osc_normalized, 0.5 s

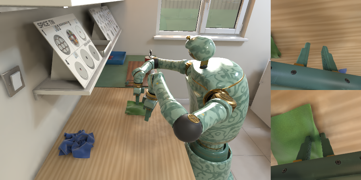R 519 -143 14, 0 10 -100, -12 -99 -10, 23. L 460 189 133, 14 -1 -99, 33 94 4, 29. Base. Camera 513 913 676, 2 -88 -47, -100 -3 2

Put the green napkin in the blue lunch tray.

[0.004, 0.030, -0.002, -0.003, 0.012, -0.002, 0.73, 0.000, 0.000, 0.000, 0.000, 0.000, 0.000, 0.48, 0.000, 0.000, 0.000]
